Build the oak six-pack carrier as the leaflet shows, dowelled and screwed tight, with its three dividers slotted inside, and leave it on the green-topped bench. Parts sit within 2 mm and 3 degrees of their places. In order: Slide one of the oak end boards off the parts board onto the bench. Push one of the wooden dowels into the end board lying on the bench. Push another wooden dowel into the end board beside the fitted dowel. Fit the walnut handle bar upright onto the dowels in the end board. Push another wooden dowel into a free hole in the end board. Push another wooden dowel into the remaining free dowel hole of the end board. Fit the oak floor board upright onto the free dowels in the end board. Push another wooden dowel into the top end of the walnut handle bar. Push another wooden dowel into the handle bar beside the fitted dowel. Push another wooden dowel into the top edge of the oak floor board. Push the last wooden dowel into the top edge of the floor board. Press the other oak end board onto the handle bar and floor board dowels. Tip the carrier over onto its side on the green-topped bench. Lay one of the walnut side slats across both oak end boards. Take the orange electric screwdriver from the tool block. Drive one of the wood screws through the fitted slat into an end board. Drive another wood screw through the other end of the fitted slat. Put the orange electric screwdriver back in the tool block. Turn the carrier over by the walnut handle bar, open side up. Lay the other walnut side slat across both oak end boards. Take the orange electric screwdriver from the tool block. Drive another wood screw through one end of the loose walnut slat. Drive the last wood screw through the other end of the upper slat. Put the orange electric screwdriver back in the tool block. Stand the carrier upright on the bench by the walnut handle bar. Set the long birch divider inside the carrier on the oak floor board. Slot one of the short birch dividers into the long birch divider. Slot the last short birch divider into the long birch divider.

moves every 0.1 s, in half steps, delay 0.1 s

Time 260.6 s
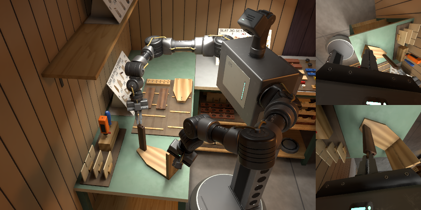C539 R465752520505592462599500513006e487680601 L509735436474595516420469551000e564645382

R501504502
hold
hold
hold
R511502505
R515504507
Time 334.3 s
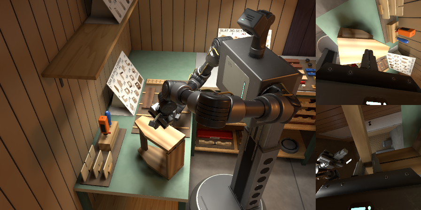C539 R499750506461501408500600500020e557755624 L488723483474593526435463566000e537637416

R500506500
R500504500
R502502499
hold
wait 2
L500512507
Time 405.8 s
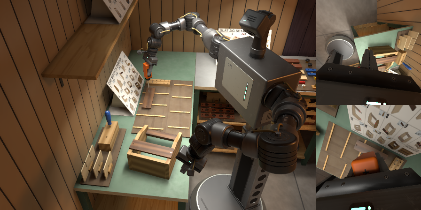C539 R470749633474595483443500582042e541674667 L517734428472595515416468545000e577644378

R471472379500472500500
R472470380500476500500
R473466382500480500500e418476453 Le500498500
R473464382500482500500
R473460382498484501500
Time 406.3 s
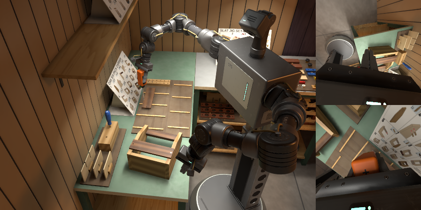C539 R463743604479595478427500569042e521670657 L517734428472595515416468545000e577644378

R475460381500486500500
R473458382500488500500
R474458384500488500500
R476460382498488501500e432468421
R479462383498488501500e436462413
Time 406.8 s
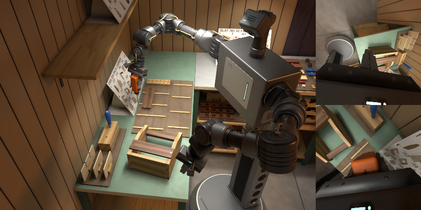C539 R456734575482595476420500560042e502663639 L517734428472595515416468545000e577644378

R485464381498490501500
R491468376500492500500e445464404
R500476375500494500500e451464403
R506482376500494500500e457468401
R516488376e462478402
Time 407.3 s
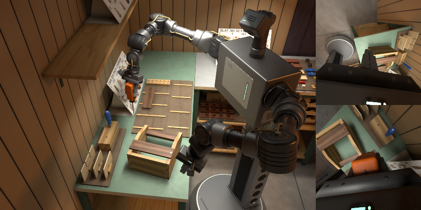C539 R453727546484595474416500554042e489655616 L517734428472595515416468545000e577644378

R524494378e467484398
R528498377e471490393
R530500379e477492394
R526502384e482496395
R518506394e488500403
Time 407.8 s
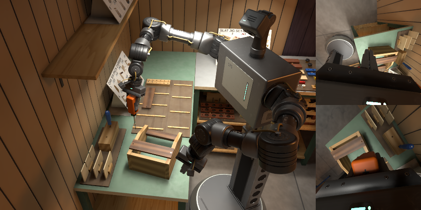C539 R459727517484595474415500553042e483652591 L517734428472595515416468545000e577644378

R505510421e493504424
R493512449
R491508480
R495502496
hold
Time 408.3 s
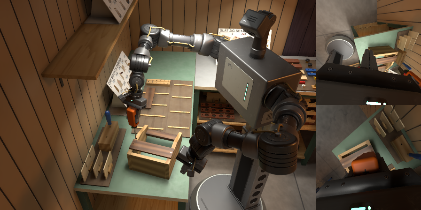C539 R459729502484595474415500553042e482654579 L517734427472595515416468545000e577644378

R501496502
hold
hold
hold
hold
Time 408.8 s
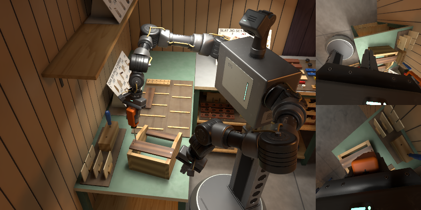C539 R459729502484595474415500553042e482654579 L517734428472595515416468545000e577644378

hold
hold
hold
R503496500
hold
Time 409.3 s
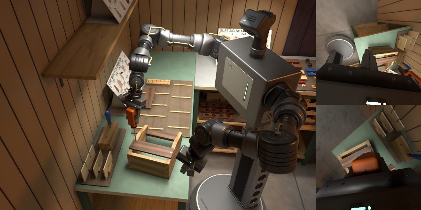C539 R459729502484595474415500553042e482654579 L517734428472595515416468545000e577644378

hold
hold
R493500497
R487500495
R481502491501498502500
R481502491
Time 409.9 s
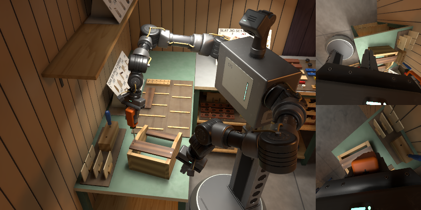C539 R457730501484595474415500553042e482654578 L517734428472595515416468545000e577644378

R488502494
hold
R501496502498500501500
hold
hold
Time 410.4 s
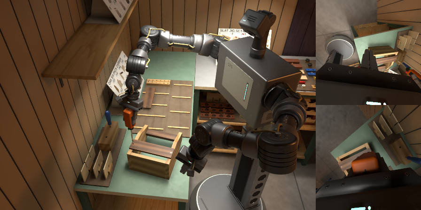C539 R455730500483595473415500552042e482654577 L517734428472595515416468545000e577644378

hold
hold
R502502499
R502506499
R502508499
R502508499
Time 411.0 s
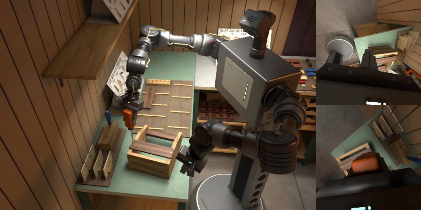C539 R455731500483595473415500553042e481655577 L517734428472595515416468545000e577644378

R502510499
R503510500
R503508500
R501506502
R500504500
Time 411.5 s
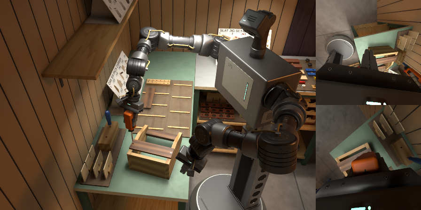C539 R456734500483595474415500553042e481657577 L517734428472595515416468545000e577644378

hold
hold
hold
R503498500
hold
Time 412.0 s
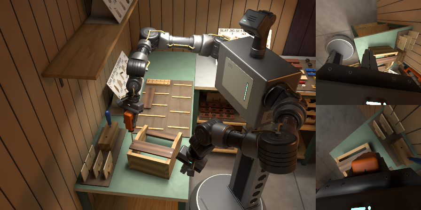C539 R455734500483595474415499553042e481657576 L517734428472595515416468545000e577644378

hold
R503500500
R503502500
hold
R501504502
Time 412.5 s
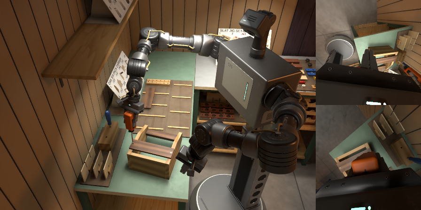C539 R456734500482595473415499553042e481657577 L517734428472595515416468545000e577644378

R501506502
hold
hold
R500508500
hold
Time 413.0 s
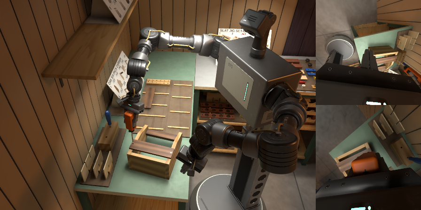C539 R456734500483595473415499552042e481657577 L517734428472595515416468545000e577644378

R500510500
hold
R500512500
hold
hold
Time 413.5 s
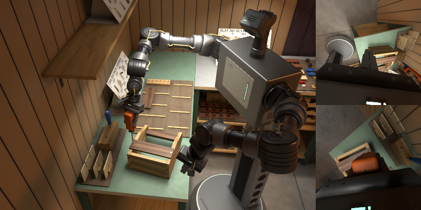C539 R456735500483595474415499552042e481657576 L517734428472595515416468545000e577644378

R500514500
hold
hold
hold
hold
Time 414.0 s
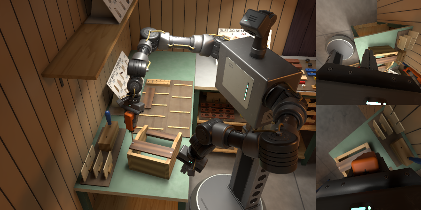C539 R456735500482595474415499552042e481658577 L517734428472595515416468545000e577644378

hold
R499512498
R499514498
hold
R500514500
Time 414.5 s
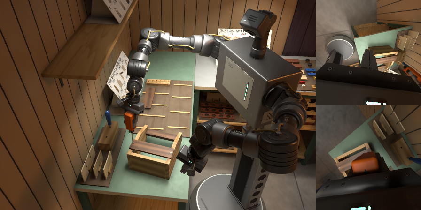C539 R456735500483595474415499552042e481658576 L517734428472595515416468545000e577644378

hold
R500514500
R499516498
hold
R499516498
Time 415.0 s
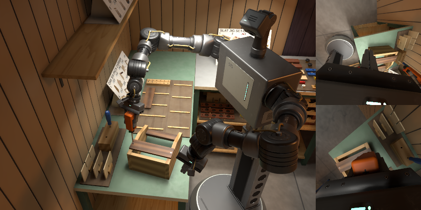C539 R456735500482595474415499552042e481658576 L517734428472595515416468545000e577644378

hold
R500516500
R500518500
hold
hold
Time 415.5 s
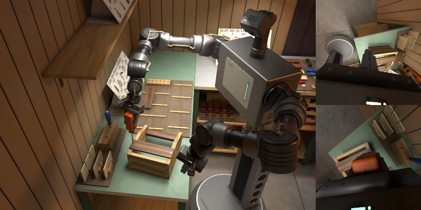C539 R456736500482595474415498552042e481658576 L517734428472595515416468545000e577644378

R497518500
R497518500
hold
R499520498
hold
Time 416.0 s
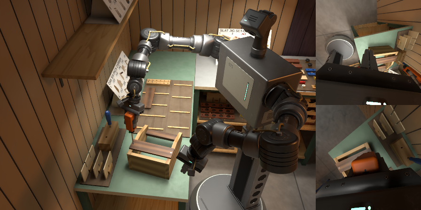C539 R456736500482595474415499552042e481658576 L517734428472595515416468545000e577644378

hold
hold
R497520500
hold
R500520500
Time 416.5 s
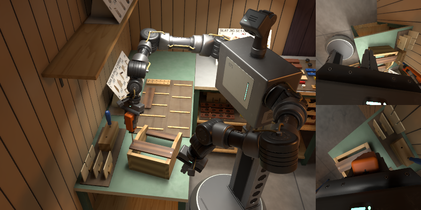C539 R456736500482595474414498552042e481659576 L517734428472595515416468545000e577644378

R500522500
hold
R497522500
hold
R497522500
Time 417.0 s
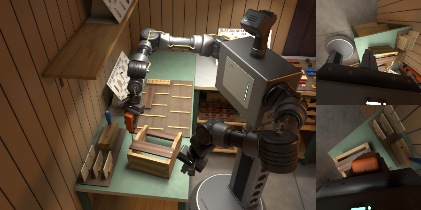C539 R456736500482595474414498552042e481659576 L517734428472595515416468545000e577644378

hold
R497522500
R497524500
hold
hold
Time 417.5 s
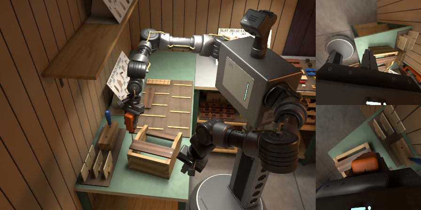C539 R456737500482595474414498552042e481659576 L518734428472595515416468545000e577644378

R497524500
hold
R497524500
hold
R497526500
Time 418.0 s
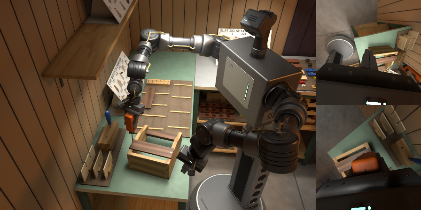C539 R456737500482595474414498551042e481659576 L518734428472595515416468545000e577644378

hold
R497528500
R497528500
R497530500
R497530500
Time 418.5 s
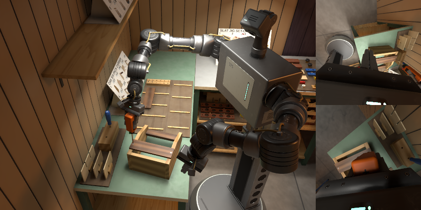C539 R456737500482595474414498551042e481660576 L518734428472595515416468545000e577644378

R497532500
hold
hold
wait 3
R498522501 L492506516498506501540
R498512501 L490510534496514505540
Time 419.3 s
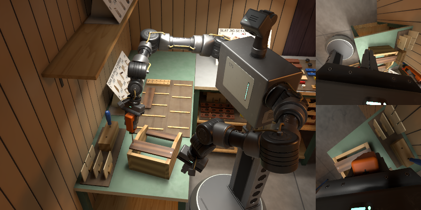C539 R456737500482595474414498551042e481660576 L518734428472595515416468545000e577644378

R500502503 L484516565491524509540
R501490502 L483518588488530514540
R502474503e503478500 L485520604486536515540
R499462506499506498500 L489520606486538515528
R482460515499518498500 L492518606485538518500e414500580
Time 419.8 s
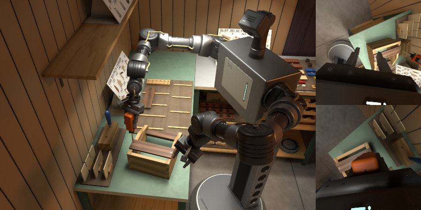C539 R456735500483595474415499553042e481658577 L514738446467593514432466565058e565645386

R462474527500530500500 L491518605485536518500
R445486534500540500500 L489520606487538516500
R440494537500542500500 L484522606486538515500
R440502537500542500500 L484524606486538515500
R445506536501542502500 L487526607484538516500e434518610
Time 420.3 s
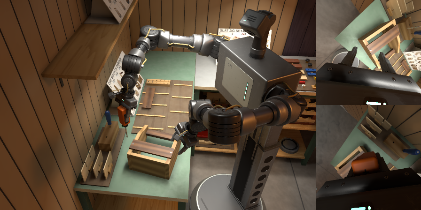C539 R445731507477595479432500574042e481655578 L511742471459590514460468586064e545646406

R451510535501542502500 L488530604487536516500e442526609
R454512535501544502500 L488536604487536516500e450532609
R453518538500542500500 L488542597486532515500
R452522536500542500500 L486546591486530515500
R452522536498542501500 L484550585488528514500
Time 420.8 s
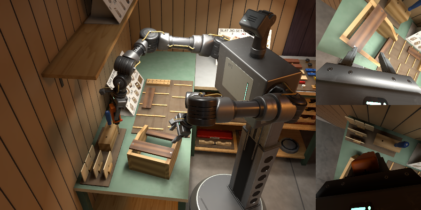C539 R432735517471595490465500594042e481659576 L507752498452586517494478597064e530655437

R453522533500542503500 L485554579488526511500
R453526533501542502500 L487556572488524511500e483574563
R451532532500542500500 L488556567490520510500e488592545
R449540529500540500500 L489556561490518510500e494610529
R450548523500534500500 L487558558491518509500e503608525
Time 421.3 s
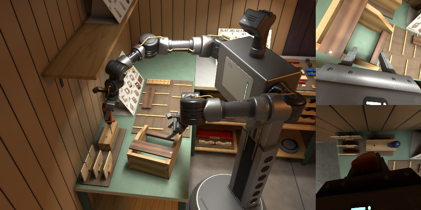C539 R420743525469595500500500600042e481665569 L504765516448584518514488598064e526674451

R458542517501526502500 L486558554491518509500e509606520
R469532512501518502500 L485558552492516510500e515602521
R485516506 L489558554492516510500e519598523
R496504501 L491556553492514510500e522592524
L491548543493512507500e522576521
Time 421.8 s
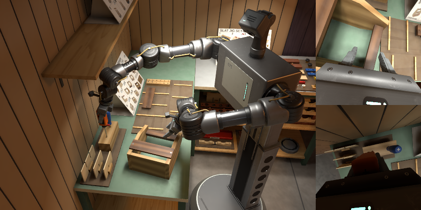C539 R413750528469595505514499599042e482671560 L500780529445581519528496596064e530698457

L493536535495510506500e519558516
L495520518e512532506
L499508506
hold
hold
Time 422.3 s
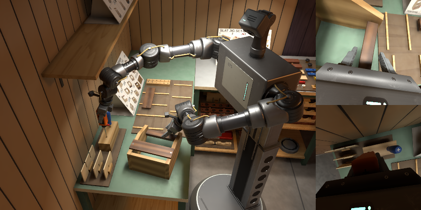C539 R413750528469595505513499599042e482671560 L499785533444580520532500595064e532706459

hold
hold
L500500500
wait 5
L503500500
hold
hold
R500500507 L495508503e504510502
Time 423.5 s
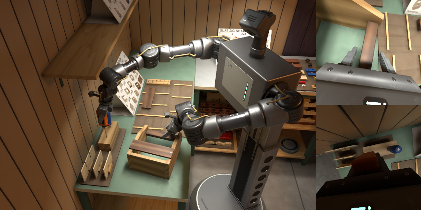C539 R413750528469595505513499599042e482671560 L499785533444580520532499595064e532706459

R496504515498502501500 L486518505e507518503
R492508520 L479528508e512530504
R494508519 L474532508498500501500e512528506
R496512512 L473536510e514530510
R499518506 L473536510e515532511
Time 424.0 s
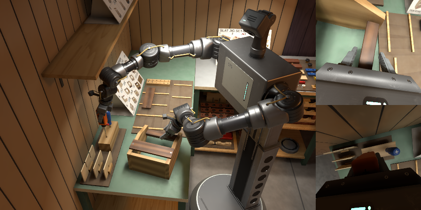C539 R412752531469595504514500599042e481672562 L495789535444580519532500595064e534710460

R502528499 L477532509e514530510
R502534499 L482526505501500502460e511524509
R502544499 L491514504501500502460e508514504
R500550500 L496506501500500500460
R500548500 L498500501500500500460
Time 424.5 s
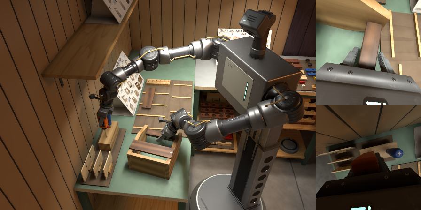C539 R412761531469595504514500599042e482679561 L490797537443580519532500595045e537716463

R502542499 L501500502500500500460
R502530499 L501500502500500500490
R502522499500500500520 L501500502500500500490
L501500502500500500490
hold
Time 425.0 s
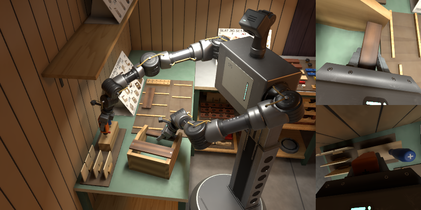C539 R412769531469595505514500599042e483684559 L490797536443580519532501595042e537716463

hold
hold
hold
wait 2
R516498498 L498484501508500497500
R534494496 L494466499517498496500
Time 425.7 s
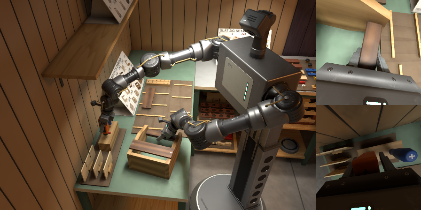C539 R412769531469595504514500599062e483684558 L490797536443580519532501595042e537716463

R555486495e486474566 L487440499529494492500
R571484496500498500520e488474570 L484422502536492489500
R582486516502492499500e491476585 L479414505541490488500
R585494541504484495500e495484594 L479412505542490490500
R580502571505474494500e501490609 L475418503539488492500
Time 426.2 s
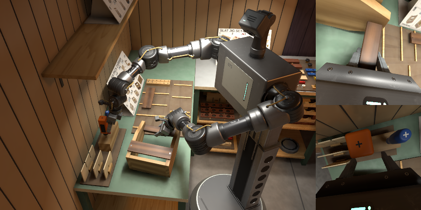C539 R427767532469595504511499599082e480678578 L486782536447578535525475594042e535712449

R576510591508468490500e509492616 L474424501539486492500
R573514603508464490500e515494619 L473430497537484493500
R574514605509464489500e521490613 L477434492537484496500
R572514606509462491500 L480436485537484496500
R570514602508462490500 L481440479538486498500
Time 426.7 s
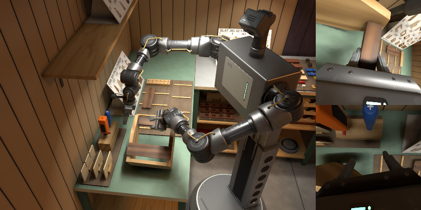C539 R442769551474596502487494599082e482677600 L481767536447568551513447584042e537712440

R565518606508462490500 L486446473538486498500
R562518608508460490500 L489450466538486498500
R556520610508460490500 L492454457537488501500
R552520608508458490500 L496458449539492500500
R544520604506460491500e553496578 L498464438539494500500
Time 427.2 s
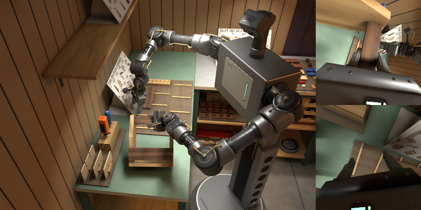C539 R457773577480598501455490589082e493677626 L477754529442551564502422563042e544718426

R539522604506460491500 L500468427540494501500
R535522602504460492500 L501476418537496501500
R534522603504458492500 L501484414537498501500
R532524605503458490500 L502490416537500501500
R530526609503458490500 L501496418534498500500
